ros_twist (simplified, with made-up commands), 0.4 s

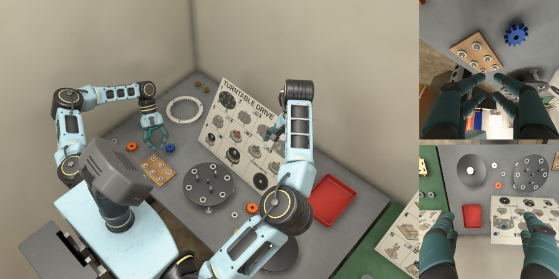R 554 -118 379, 0 0 -100, 0 100 0, 112, tips 19 -66 131, 19 66 131, -19 66 131, -19 -66 131. L 403 350 105, -31 -54 -79, 87 -50 0, 13, tips 19 15 131, 19 -14 131, -19 -14 131, -19 14 131. Base. Camera -75 -466 1310, 42 45 -79, 70 -71 -4

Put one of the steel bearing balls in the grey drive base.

right_twist: {linear: {x: 0.000, y: 0.000, z: 0.000}, angular: {x: 0.00, y: 0.00, z: 0.00}}
right_gripper: {position: 0.112}
right_thumb: {thumb_x: 0.000, thumb_y: 0.000, thumb_z: 0.000}
right_index: {index_x: 0.000, index_y: 0.000, index_z: 0.000}
right_middle: {middle_x: 0.000, middle_y: 0.000, middle_z: 0.000}
right_ring: {ring_x: 0.000, ring_y: 0.000, ring_z: 0.000}
left_twist: {linear: {x: -0.033, y: 0.021, z: -0.067}, angular: {x: -0.11, y: 0.04, z: 0.19}}
left_gripper: {position: 0.014}
left_thumb: {thumb_x: 0.000, thumb_y: 0.000, thumb_z: 0.000}
left_index: {index_x: 0.000, index_y: 0.000, index_z: 0.000}
left_middle: {middle_x: 0.000, middle_y: 0.000, middle_z: 0.000}
left_ring: {ring_x: 0.000, ring_y: 0.000, ring_z: 0.000}
cmd_vel: {linear: {x: 0.000, y: 0.000}, angular: {z: 0.000}}
